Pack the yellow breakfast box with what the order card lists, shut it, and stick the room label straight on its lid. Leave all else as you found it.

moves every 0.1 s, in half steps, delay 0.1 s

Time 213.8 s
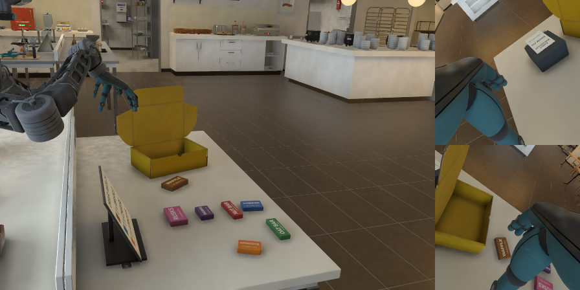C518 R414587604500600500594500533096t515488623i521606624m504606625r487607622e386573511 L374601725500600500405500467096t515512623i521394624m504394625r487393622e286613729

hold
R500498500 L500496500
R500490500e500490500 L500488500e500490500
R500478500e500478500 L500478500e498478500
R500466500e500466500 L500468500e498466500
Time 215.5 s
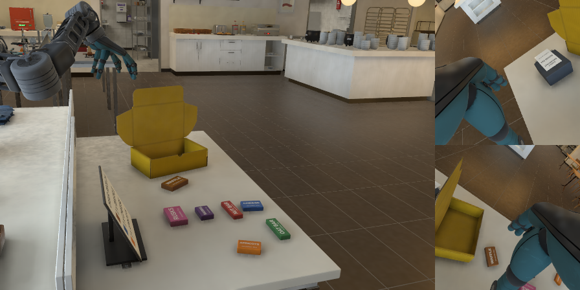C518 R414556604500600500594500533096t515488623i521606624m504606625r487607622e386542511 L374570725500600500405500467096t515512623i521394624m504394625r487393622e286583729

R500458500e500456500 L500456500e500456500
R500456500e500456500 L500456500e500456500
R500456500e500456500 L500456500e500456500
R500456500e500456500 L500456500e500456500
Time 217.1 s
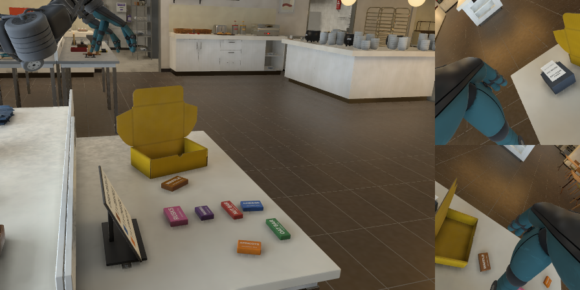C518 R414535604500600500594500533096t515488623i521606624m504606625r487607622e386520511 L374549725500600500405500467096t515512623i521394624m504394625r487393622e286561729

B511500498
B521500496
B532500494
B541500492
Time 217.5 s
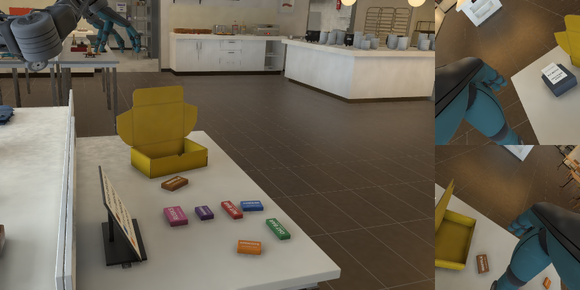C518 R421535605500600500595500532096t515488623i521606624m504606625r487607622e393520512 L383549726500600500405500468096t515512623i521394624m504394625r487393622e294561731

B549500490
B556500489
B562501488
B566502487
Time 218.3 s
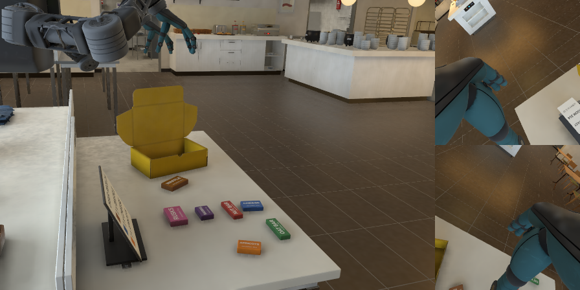C518 R472535612500600500597500525096t515488623i521606624m504606625r487607622e436520521 L442549736500600500403500475096t515512623i521394624m504394625r487393622e354561747

B564504488
B559505488
B553505489
B545505491
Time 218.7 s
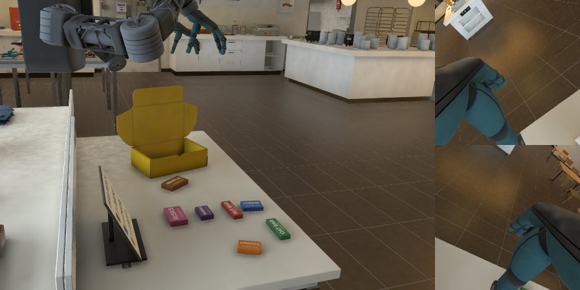C518 R496534615500600500598500522096t515488623i521606624m504606625r487607622e457520526 L471549740500600500402500479096t515512623i521394624m504394625r487393622e383561754

B537504493
B527503494
B517502496
B508501499
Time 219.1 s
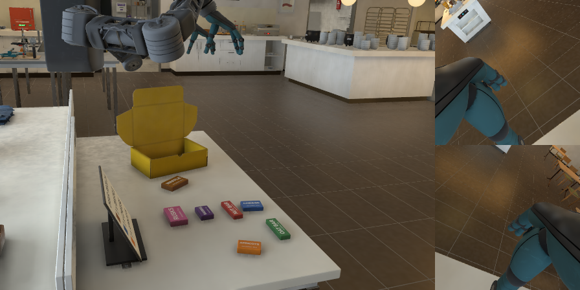C518 R508534617500600500598500520096t515488623i521606624m504606625r487607622e467520528 L485549742500600500402500481096t515512623i521394624m504394625r487393622e397561758

hold
hold
hold
hold
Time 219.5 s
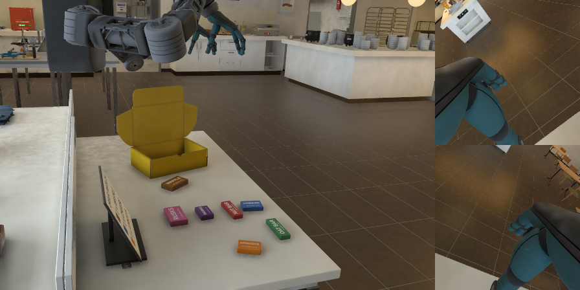C518 R508535617500600500598500520096t515488623i521606624m504606625r487607622e467520528 L485549742500600500402500480096t515512623i521394624m504394625r487393622e397561758

hold
R496512499500494500500t500510501i500490501m500489500r500489500
R493526496500486500500t500505501i500498501m500499500r500494500
R489546493500474500500t500517503i500491502m500494500r500493500
R485564493500464500500t500503500i500497500m500500499r500497500
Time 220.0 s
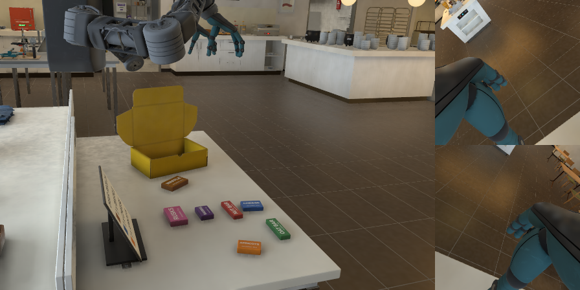C518 R507538616500600500596500527092t515495624i521602626m504602626r488599622e465523525 L485549742500600500402500480096t515512623i521394624m504394625r487393622e398561758

R480584489500454500500t500512501i500492501m500494500
R476596488500448500500t500497499i500506498m500496500
R474600486500444500500i500507497
R473600486502442500500i500508497
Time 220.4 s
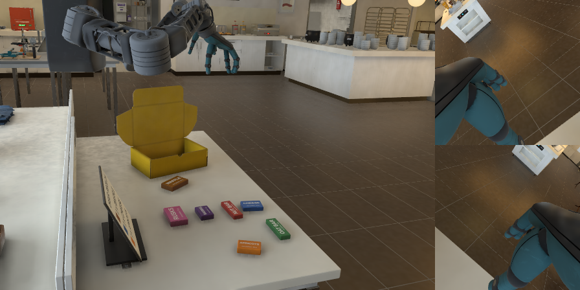C518 R502556614500600499581500558077t515502625i521593628m504596625r488596622e455530514 L485549742500600500402500481096t515512623i521394624m504394625r487393622e398561758

R471598485502442500500e452512460
R471594485500444500500
R469588485500444500500
R465586484500442500500t500507501m500497500
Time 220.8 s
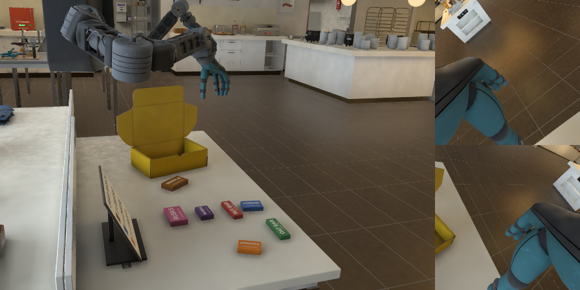C518 R495579611500600500546500589082t515499625i521595627m504596625r488596622e446533508 L485549742500600500402500480096t515512623i521394624m504394625r487393622e397561758

R463584483500442500500t501519501i500498501m500494500
R465582484500444500500t500499499i500504498m500501500
R464580486500442500500m500502500
R462580485500442500500i500503498m500503500
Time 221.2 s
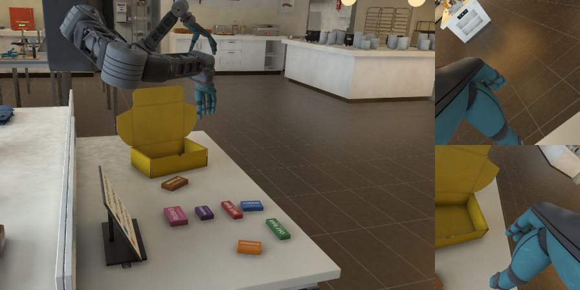C518 R487597607500600500506500600077t515503625i521597626m504594625r488596622e443537507 L485549742500600500402500480096t515512623i521394624m504394625r487393622e397561758

R463580483500442500500t500497500i500501500
R461580483500442500500t500498500i500498500
R460578485500442500500
R460576485500442500500e516526522
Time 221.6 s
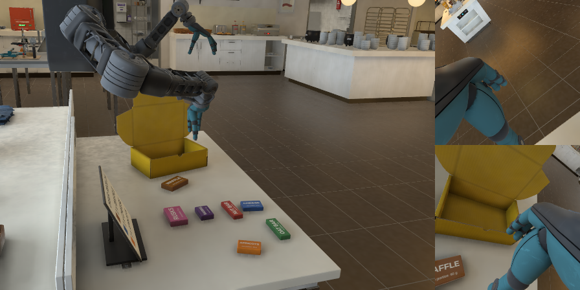C518 R479613604499600501464499593082t515499624i521596626m504595625r488596622e444544510 L485549742500600500402500480096t515512623i521394624m504394625r487393622e397561758

R462576485498442500500
R464572486498444498500
R466566488500450500500
R472556489500458500500
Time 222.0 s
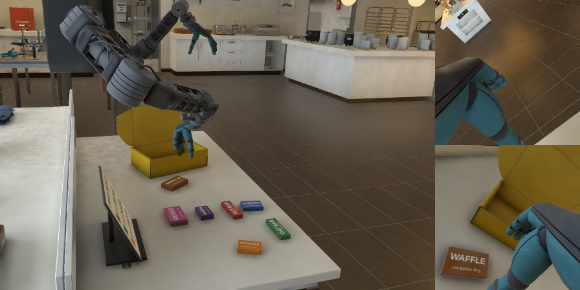C518 R472627601500600500434500575082t515499624i521596626m504595625r488596622e447550515 L485549742500600500402500480096t515512623i521394624m504394625r487393622e398561758

R479540491500470500500
R487526493500482500500
R495512497500490500500
R498504500
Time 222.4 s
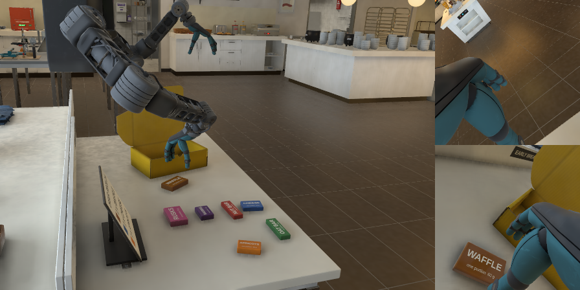C518 R468635599499600500420499560082t515499624i521596626m504595625r488596622e448553518 L485549742500600500402500480096t515512623i521394624m504394625r487393622e398561758

hold
hold
R498514498498500500500
R497530497498498500500t500503500i500496500m500497500r500496500
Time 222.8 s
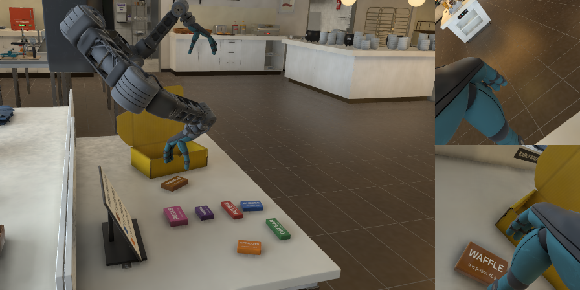C518 R468636599500600500419500559082t515499624i521596626m504595625r488596622e448553518 L485549742500600500402500480096t515512623i521394624m504394625r487393622e398561758

R493552496498496498500t500505501i500498500m500499500
R491564496500496498500t500503500i500497500m500497500
R493564496500496500500t500504500m500499500
R496556499i501496500m500495500r500496500
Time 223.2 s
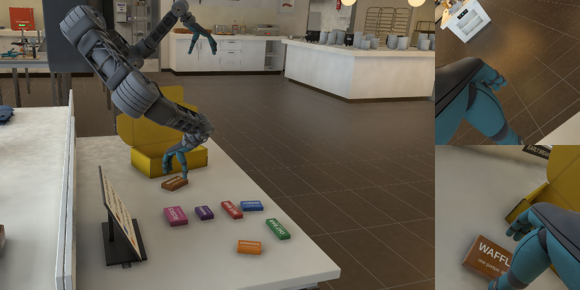C518 R466648598500600500418500557074t515503625i520592626m504592625r488593622e448558522 L485549742500600500402500480096t515512623i521394624m504394625r487393622e398561758

R500540500t500504500i501496500m500495500r500495500
R498526500t500504500i500496500m500495500r500495500
R500512498t500504500i500496500m500495500r500495500
R500504500t500504500i500496500m500495500r500495500
